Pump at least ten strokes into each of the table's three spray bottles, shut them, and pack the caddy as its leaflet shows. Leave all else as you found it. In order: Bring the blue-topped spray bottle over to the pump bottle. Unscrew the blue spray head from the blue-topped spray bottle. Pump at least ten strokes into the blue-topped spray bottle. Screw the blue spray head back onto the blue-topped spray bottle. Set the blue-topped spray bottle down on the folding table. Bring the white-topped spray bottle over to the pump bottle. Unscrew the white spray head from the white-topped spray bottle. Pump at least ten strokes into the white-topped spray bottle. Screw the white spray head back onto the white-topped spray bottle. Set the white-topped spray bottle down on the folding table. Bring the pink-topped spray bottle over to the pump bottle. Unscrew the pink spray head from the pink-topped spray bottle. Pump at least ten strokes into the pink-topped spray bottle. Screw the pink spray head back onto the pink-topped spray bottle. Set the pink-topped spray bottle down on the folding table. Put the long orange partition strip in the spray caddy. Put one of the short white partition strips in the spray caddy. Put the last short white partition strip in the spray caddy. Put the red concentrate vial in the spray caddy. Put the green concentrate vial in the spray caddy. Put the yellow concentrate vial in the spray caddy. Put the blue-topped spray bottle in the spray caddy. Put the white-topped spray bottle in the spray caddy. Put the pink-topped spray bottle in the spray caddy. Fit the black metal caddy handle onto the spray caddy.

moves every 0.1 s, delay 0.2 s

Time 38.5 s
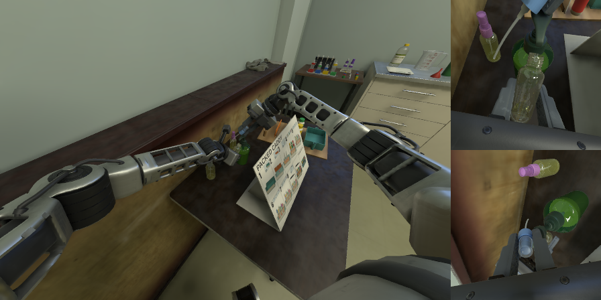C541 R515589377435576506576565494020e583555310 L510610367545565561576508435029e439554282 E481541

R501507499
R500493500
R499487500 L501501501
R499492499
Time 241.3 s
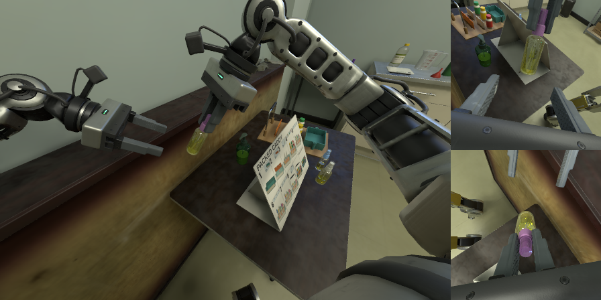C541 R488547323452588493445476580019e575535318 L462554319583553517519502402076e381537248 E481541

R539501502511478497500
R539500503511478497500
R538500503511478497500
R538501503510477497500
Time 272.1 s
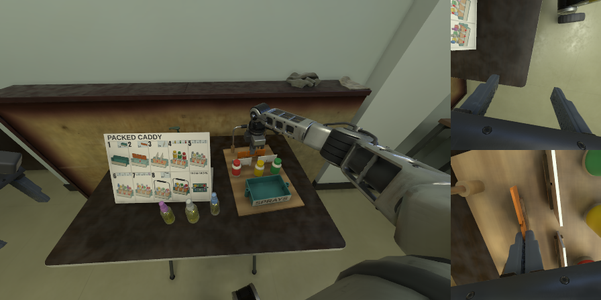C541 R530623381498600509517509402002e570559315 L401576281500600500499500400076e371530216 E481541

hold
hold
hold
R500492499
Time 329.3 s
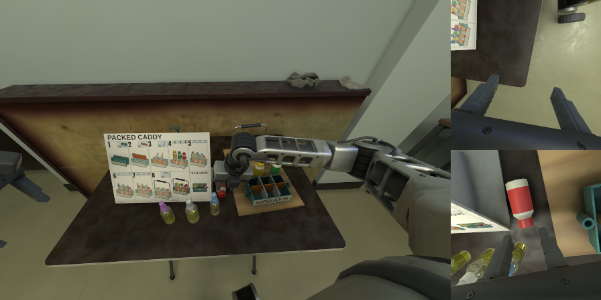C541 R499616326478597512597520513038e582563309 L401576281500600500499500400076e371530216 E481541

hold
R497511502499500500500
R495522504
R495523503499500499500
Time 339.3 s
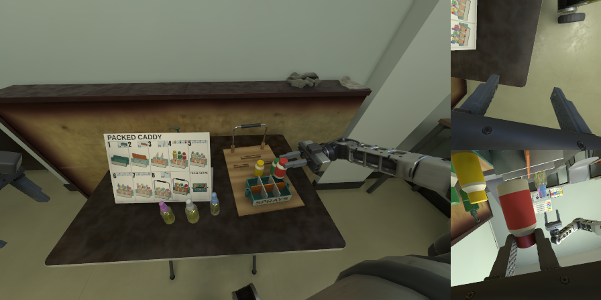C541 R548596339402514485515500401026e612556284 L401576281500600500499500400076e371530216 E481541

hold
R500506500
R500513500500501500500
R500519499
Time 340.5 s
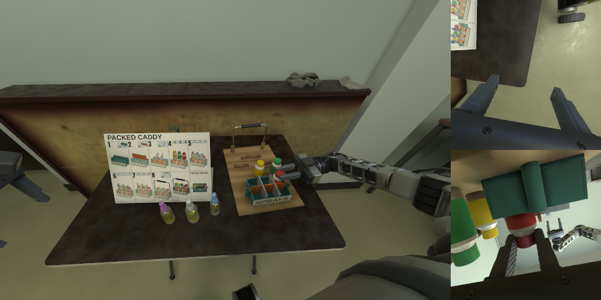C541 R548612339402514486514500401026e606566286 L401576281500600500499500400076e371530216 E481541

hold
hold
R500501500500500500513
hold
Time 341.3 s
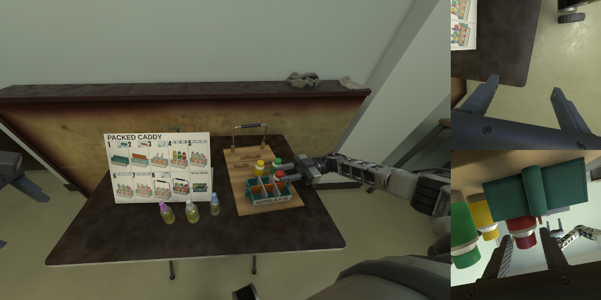C541 R548613339402514486515500401039e606566286 L401576281500600500499500400076e371530216 E481541

hold
hold
hold
hold
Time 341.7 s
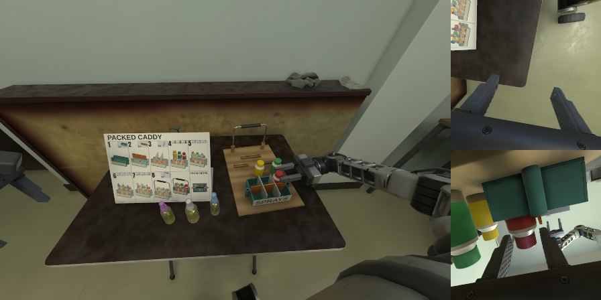C541 R548613339402514486514500401039e606566286 L401576281500600500499500400076e371530216 E481541

hold
hold
hold
hold
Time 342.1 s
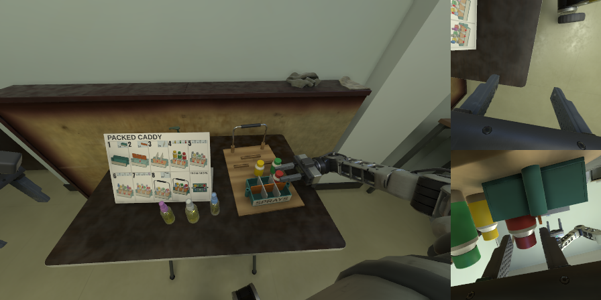C541 R548613339402514486514500401039e606566286 L401576281500600500499500400076e371530216 E481541

hold
hold
hold
hold
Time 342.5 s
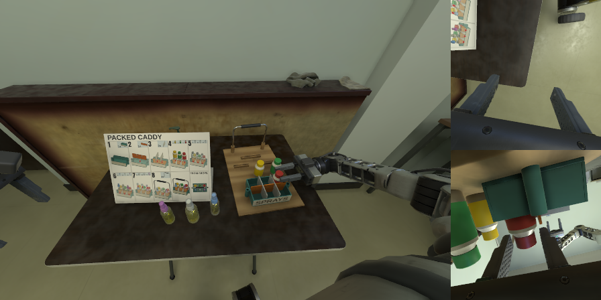C541 R548613339402514486514500401039e606566286 L401576281500600500499500400076e371530216 E481541

R500488500 L500500500500503500500
R500476501501500499500 L500500500500506500500
R500473504502500490500 L500500500500507500500
R500477508502500481500 L500501500500507500500
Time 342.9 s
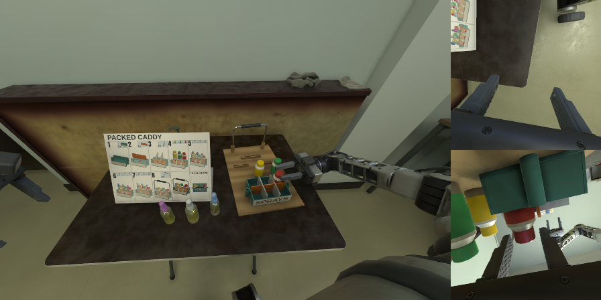C541 R548609339402514486514500401039e607565286 L401576281500600500496500400076e371530216 E481541

R501486511503500475500 L500501500500505500500
R502496512503500472500 L500500500
R502501512503501471500
R503502513504501471500
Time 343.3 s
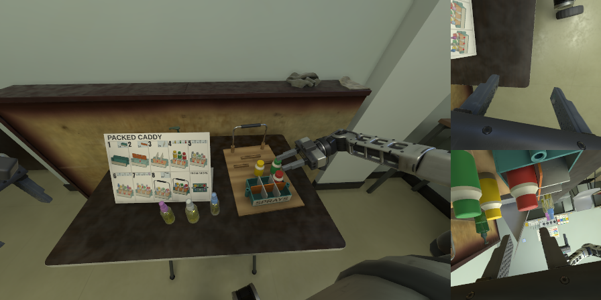C541 R548601343411543486515500401039e613553285 L401576281500600500488500401076e371530216 E481541

R504502513504501471500
R504501513503501470500
R505500514504501470500e489496517
R506500514504501470500
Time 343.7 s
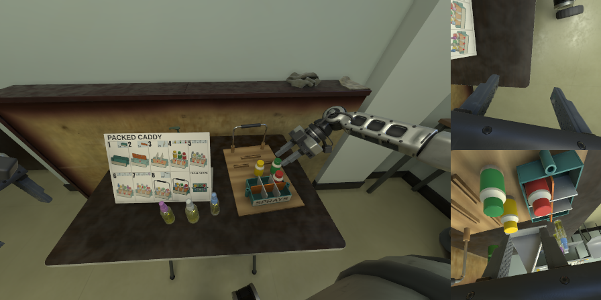C541 R549602349438578491513499401039e612548288 L401576281500600500488500401076e371530216 E481541

R506499514504501471500
R506499513504501472500
R505498511504501476500
R504497508503501482500
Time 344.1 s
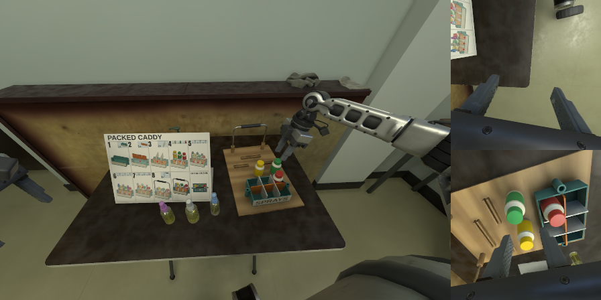C541 R552601355478597497511499401039e606547296 L401576281500600500488500401076e371530216 E481541

R502498505502500490500
R501500502
hold
hold
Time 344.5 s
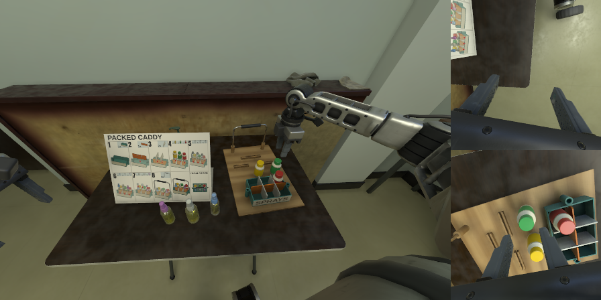C541 R553600358500600501510501401039e600548302 L401576281500600500488500401076e372530216 E481541

hold
hold
hold
hold
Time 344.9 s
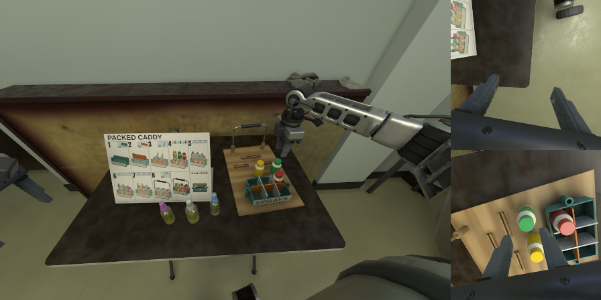C541 R553601358500600501510501401039e600548302 L401576281500600500488500401076e371530216 E481541

R500510500499500500507
R500520500
R500522500
R500520500
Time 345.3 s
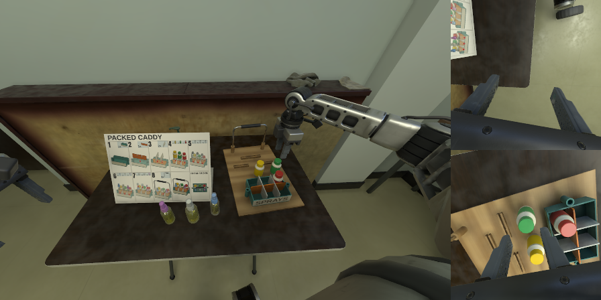C541 R553604358500600500511500401047e600548302 L401576281500600500488500401076e371530216 E481541

R500519500
R500518500
R500511500
hold
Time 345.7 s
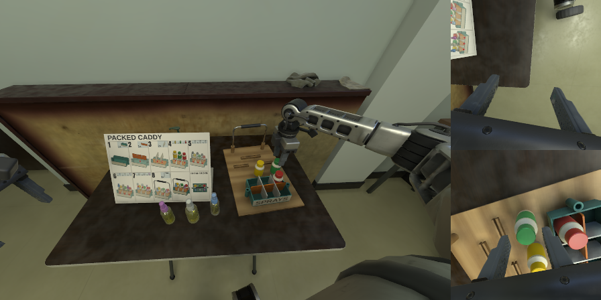C541 R553613358500600500510500401046e599551302 L401576281500600500488500401076e371530216 E481541

R500500500
hold
hold
hold
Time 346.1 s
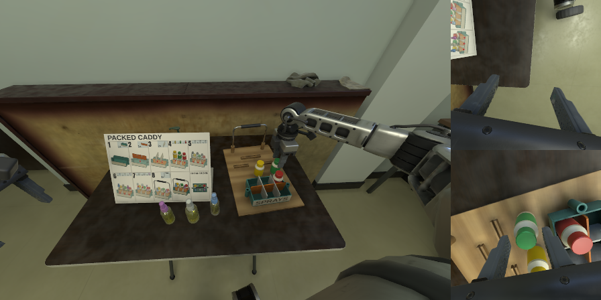C541 R553614358500600500510500401046e599552302 L401576281500600500488500401076e371530216 E481541

R500500500500500500460
R500500500500500500460
R500500500500500500460
hold
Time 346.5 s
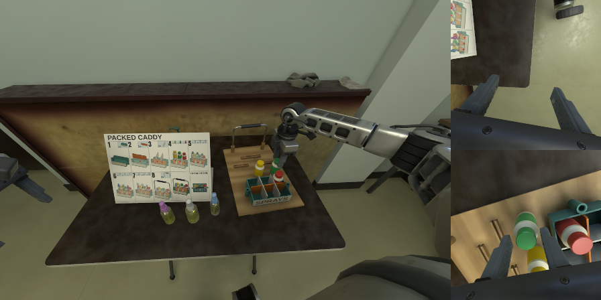C541 R553614358500600500510500401028e599552302 L401576281500600500488500401076e371530216 E481541

hold
hold
hold
hold
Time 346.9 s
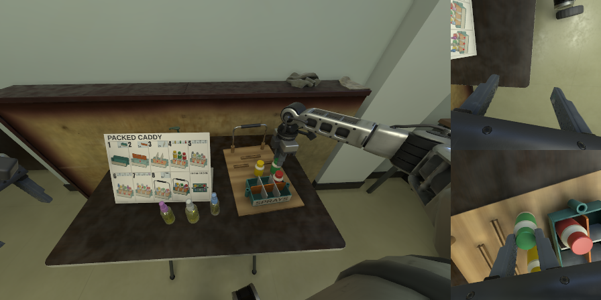C541 R553614358500600500510500401027e599552302 L401576281500600500488500401076e371530216 E481541

hold
hold
hold
hold
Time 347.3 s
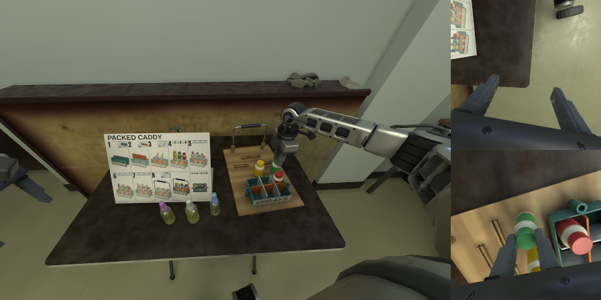C541 R553614358500600500510500401027e599552302 L401576281500600500488500401076e371530216 E481541

hold
hold
hold
R500489500
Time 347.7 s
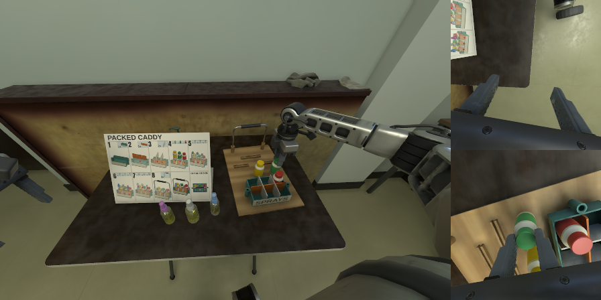C541 R553614358500600500510500401027e599552302 L401576281500600500488500401076e371530216 E481541

R500475500
R499462499
R497456496
R491458487
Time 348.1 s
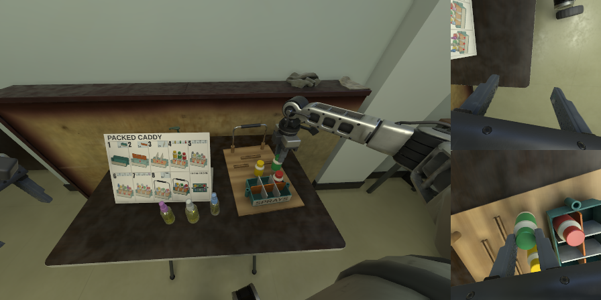C541 R553607358500600500511500401027e599551302 L401576281500600500488500401076e371530216 E481541

R483465478
R477479469
R474492464
R477498468
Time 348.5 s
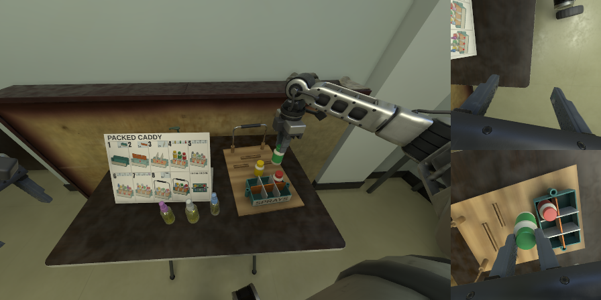C541 R548590351500600500510500401027e601546302 L401576281500600500488500401076e371530216 E481541

R482500476
R490501487
hold
hold
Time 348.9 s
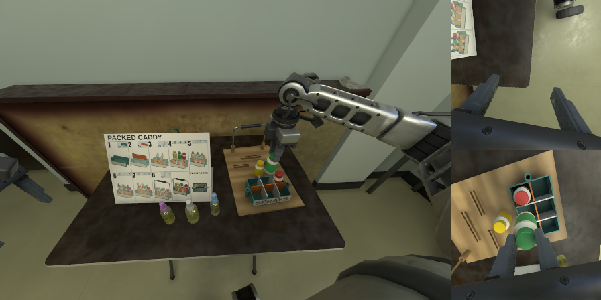C541 R539589338500600500511500401027e601546302 L401576281500600500488500401076e371530216 E481541

hold
hold
hold
hold
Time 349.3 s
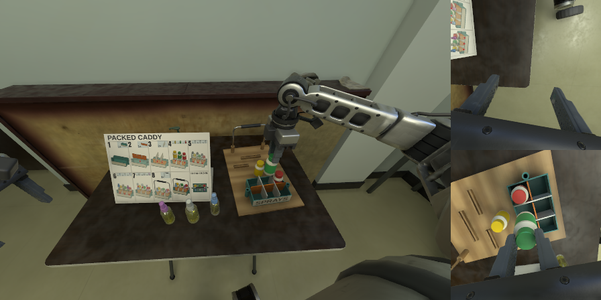C541 R539590338500600500510500401027e600546302 L401576281500600500488500401076e371530216 E481541

hold
R500508500
R500518500500501500500
R501525501
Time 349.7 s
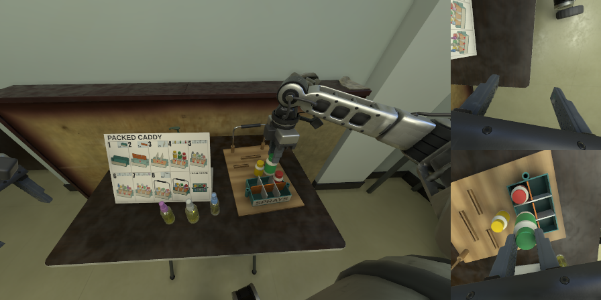C541 R539590338500600500510500401027e600546302 L401576281500600500488500401076e371530216 E481541

R501527501
R500526500
R500523500
R500523500
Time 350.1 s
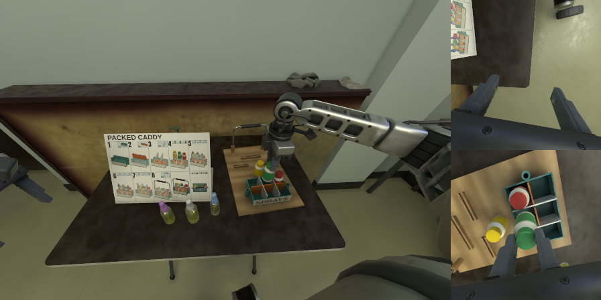C541 R539601338500600499510499400027e601549301 L401576281500600500488500401076e371530216 E481541

R500522500
R500518500
R500513500
R500507500
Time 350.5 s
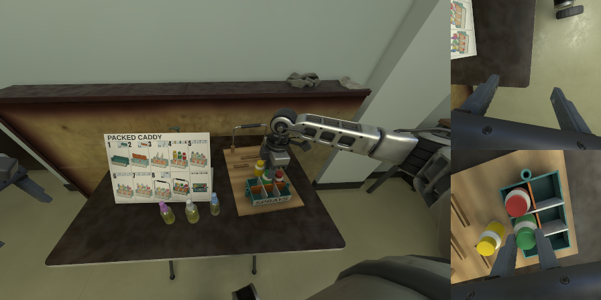C541 R539611338500600500510500400027e600552300 L401576281500600500488500401076e371530216 E481541

hold
R500501500
hold
hold
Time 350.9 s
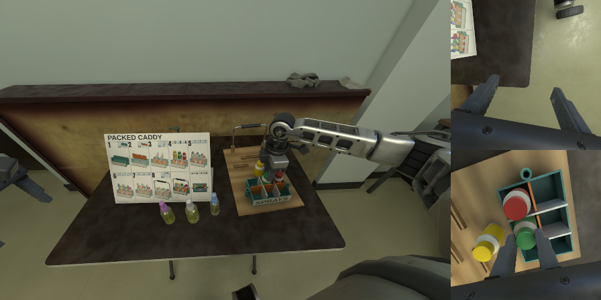C541 R539613338500600500510500400027e600554300 L401576281500600500488500401076e371530216 E481541

hold
R500501500500500500513
hold
hold
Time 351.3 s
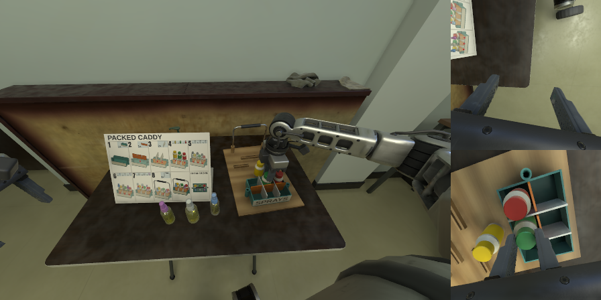C541 R539613338500600500510500400032e600554300 L401576281500600500488500401076e371530216 E481541

hold
hold
hold
hold
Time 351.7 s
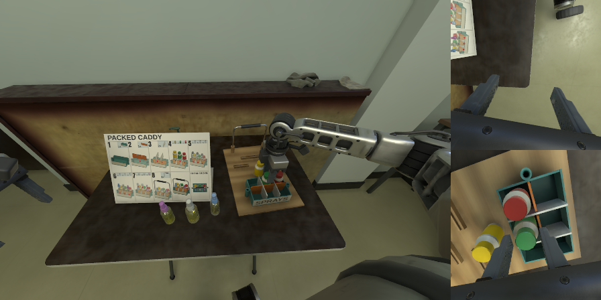C541 R539614338500600500510500400040e600554300 L401576281500600500488500401076e371530216 E481541

hold
hold
hold
hold
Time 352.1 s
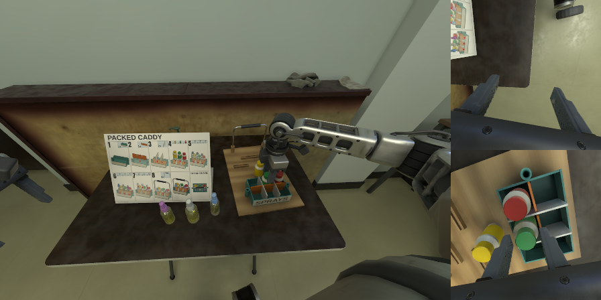C541 R539614338500600500510500400040e600554300 L401576281500600500488500401076e371530216 E481541

hold
hold
hold
hold
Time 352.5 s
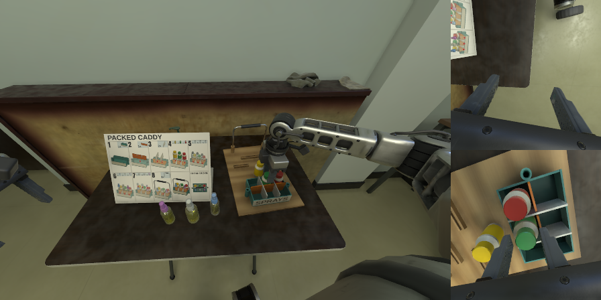C541 R539614338500600500510500400040e600554300 L401576281500600500488500401076e371530216 E481541

R500488501
R499476505e500489504
R495474521
R491479536
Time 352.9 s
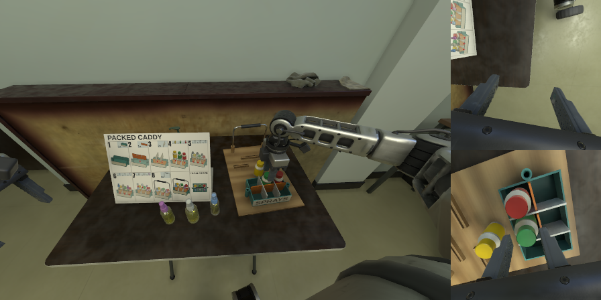C541 R539610339500600500510500400040e600553300 L401576281500600500488500401076e371530216 E481541

R490484537
R492489529
R496495516
hold
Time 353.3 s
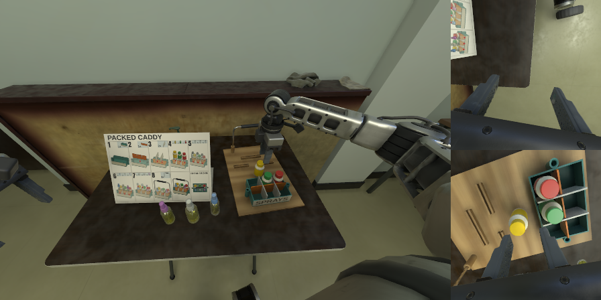C541 R535601352500600499510499400040e593551307 L401576281500600500488500401076e372530216 E481541

R500500500
hold
hold
hold
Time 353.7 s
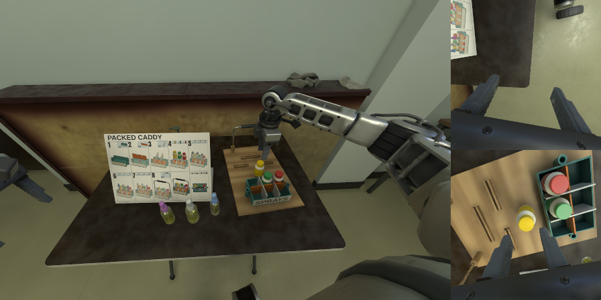C541 R535601355500600500510500400040e590550309 L401576281500600500488500401076e371530216 E481541

hold
hold
R500510500500499500506
R500520500
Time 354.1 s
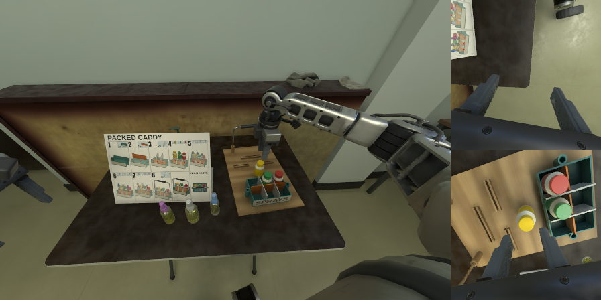C541 R535601355500600500510500400040e590550309 L401576281500600500488500401076e371530216 E481541

R500522500
R500520500
R500520499
R500518500501500500500
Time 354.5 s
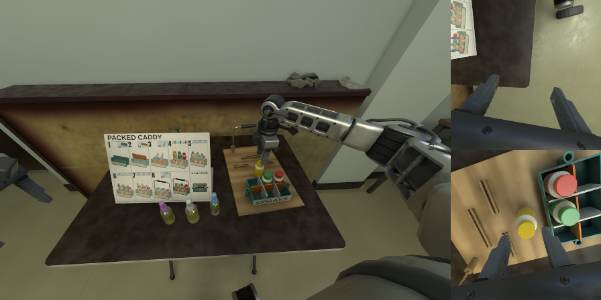C541 R535608355500600500510500401046e590553308 L401576281500600500488500401076e371530216 E481541

R500511500
hold
hold
hold
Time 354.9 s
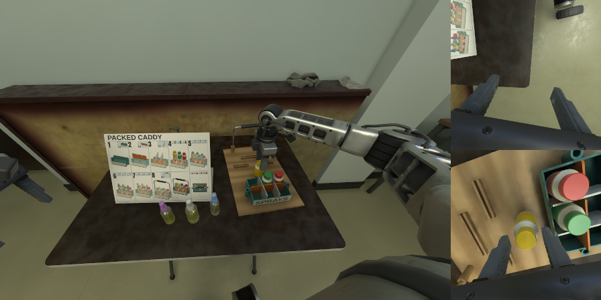C541 R535615355500600500510500401046e590555308 L401576281500600500488500401076e371530216 E481541

hold
hold
R500500500500500500460
R500500500500500500460
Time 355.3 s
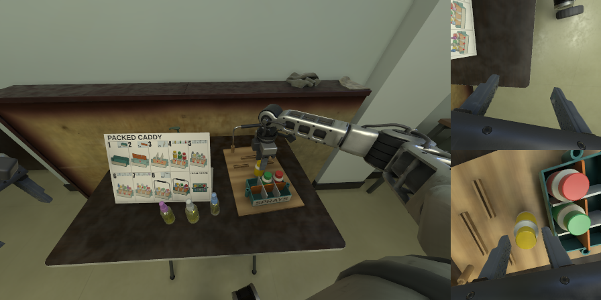C541 R535615355500600500510500401046e590555308 L401576281500600500488500401076e371530216 E481541

R500500500500500500472
hold
hold
hold
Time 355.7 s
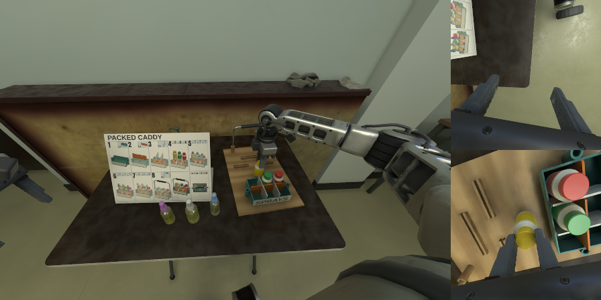C541 R535614355500600500510500401027e590555308 L401576281500600500488500401076e371530216 E481541

hold
hold
hold
R500488500
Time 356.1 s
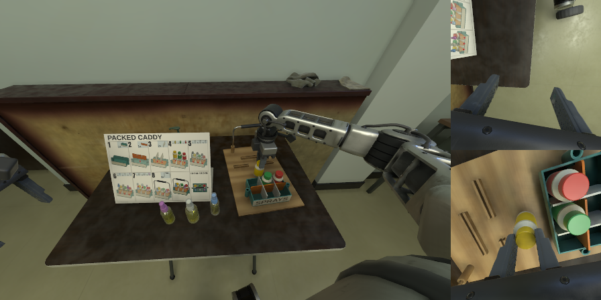C541 R535614355500600500510500401027e590555308 L401576281500600500488500401076e371530216 E481541

R500474499
R497462493
R494458485
R488463473
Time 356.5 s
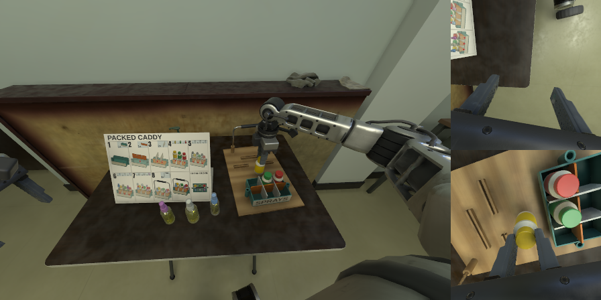C541 R534607354500600500510500401027e590553308 L401576281500600500488500401076e371530216 E481541

R485472463
R486480465
R489486474
R494493486
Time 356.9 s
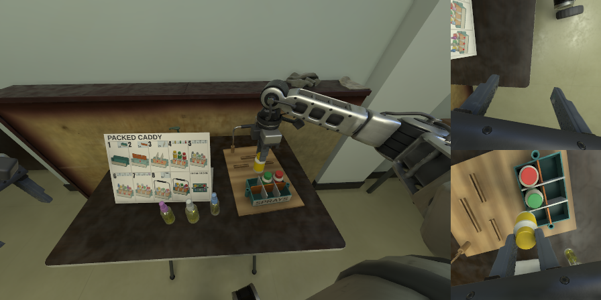C541 R529592341500600501511501401027e592549308 L401576281500600500488500401076e371530216 E481541

hold
hold
hold
hold
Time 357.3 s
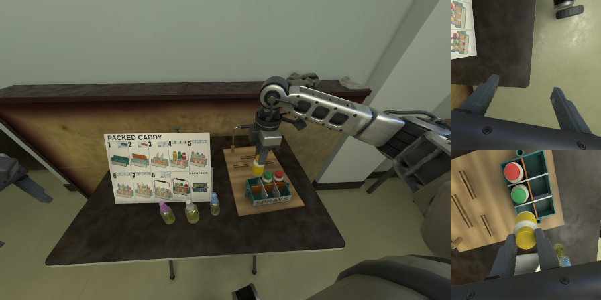C541 R527589336500600500510500401027e592548308 L401576281500600500488500401076e371530216 E481541

hold
hold
hold
R499509500
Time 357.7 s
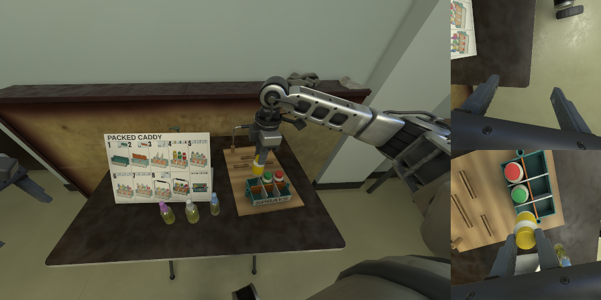C541 R527590336500600500510500401027e592548308 L401576281500600500488500401076e371530216 E481541

R499518500
R500525500
R500527500500499501500
R500526500
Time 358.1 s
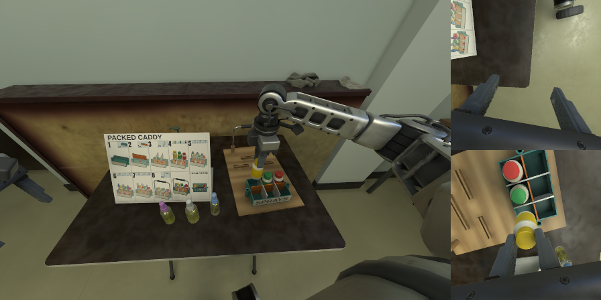C541 R527595336500600500510500401027e592550308 L401576281500600500488500401076e371530216 E481541

R500523500
R500523500
R500522500
R500519500
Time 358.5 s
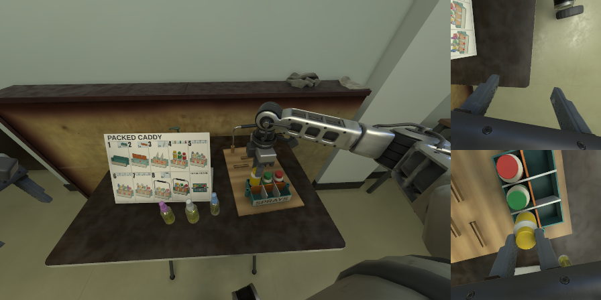C541 R527606336499600500511500401027e593554306 L401576281500600500488500401076e371530216 E481541

R500514499
R501507499
hold
hold
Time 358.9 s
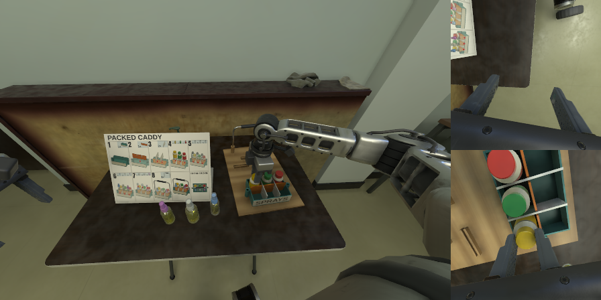C541 R527613336499600500511500401027e593556305 L401576281500600500488500401076e371530216 E481541

hold
R500501500500500499513
hold
hold
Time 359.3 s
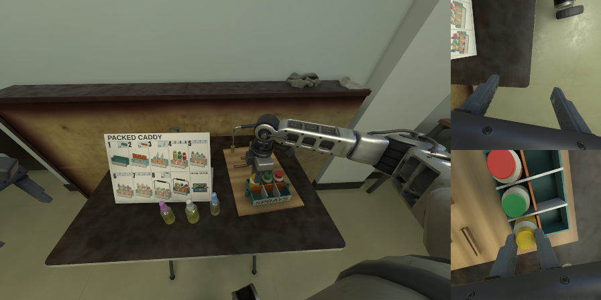C541 R527614336499600500511500401027e593556305 L401576281500600500488500401076e372530216 E481541

hold
hold
hold
hold
